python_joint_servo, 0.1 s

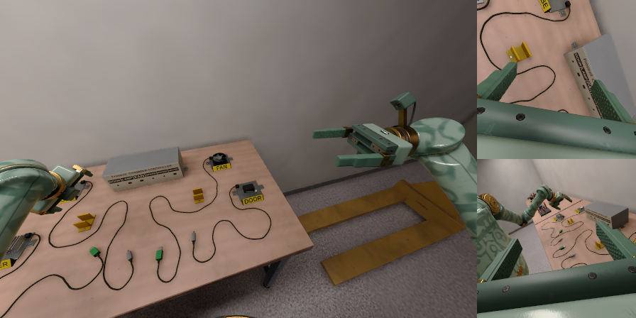R joints 34 51 -13 107 -70 86 -73, 410 -187 404, -2 100 -8, 99 1 -15, 110. L joints 0 46 19 121 61 -116 -65, 409 532 210, 47 44 -77, 87 -35 33, 110. Torso joints 431. Base. Camera 122 3 616, 75 3 -67, 3 -100 0
right.servo_j([0.597, 0.887, -0.232, 1.869, -1.216, 1.493, -1.279])
right.gripper.move(0.110)
left.servo_j([-0.004, 0.798, 0.329, 2.116, 1.060, -2.018, -1.140])
left.gripper.move(0.110)
torso.move(0.431)
base.move(0.000, 0.000, 0.000)

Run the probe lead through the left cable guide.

right.servo_j([0.597, 0.886, -0.233, 1.868, -1.216, 1.493, -1.279])
left.servo_j([0.021, 0.786, 0.301, 2.090, 1.155, -2.191, -1.170])
